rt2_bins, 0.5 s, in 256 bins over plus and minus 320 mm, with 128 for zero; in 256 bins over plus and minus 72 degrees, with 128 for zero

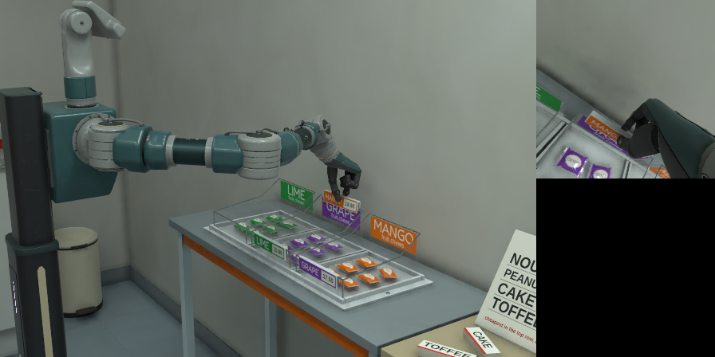R 693 -202 137, 0 0 -100, 100 1 0, 0, tips 15 37 125, 16 57 126, 7 44 68, -10 41 61, -21 40 55. Base. Camera -481 -1747 713, 50 82 -26, 85 -52 -1

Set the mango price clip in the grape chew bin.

0 128 128 122 128 128 128 254 128 125 129 128 131 129 128 128 128 128 128 128 128 128 128 128 128 128
